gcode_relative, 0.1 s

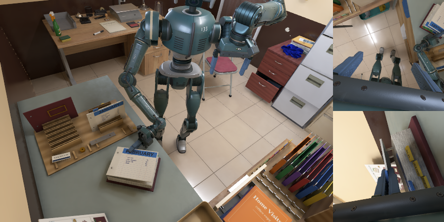R 602 -297 79, 73 -67 -10, -1 13 -99, 4. L 492 86 489, 0 0 -100, 0 -100 0, 110. Base. Camera 1090 -203 889, -68 8 -73, 4 100 8

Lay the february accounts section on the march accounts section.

T1 G91 G1 X0.0 Y0.1 Z-2.3 A0.0 B0.0 C0.0 S0.0
